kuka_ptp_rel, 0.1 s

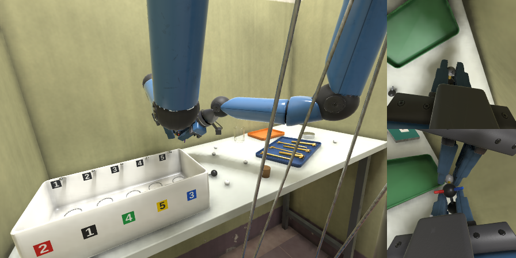R joints -30 3 91 5 -37 -54, 559 75 101, 69 46 -55, 71 -33 62, 19. L joints -5 18 88 14 -96 61, 574 115 109, 14 -26 -96, 77 -57 27, 16. Torso joints 734. Base. Camera -148 331 322, 88 -39 -26, -42 -90 -8

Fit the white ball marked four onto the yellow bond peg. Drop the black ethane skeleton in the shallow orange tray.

R: GRIP(0.0)
L: PTP_REL {A1 0.01, A2 -0.11, A3 0.10, A4 -0.05, A5 0.20, A6 -0.08}
L: GRIP(0.0)
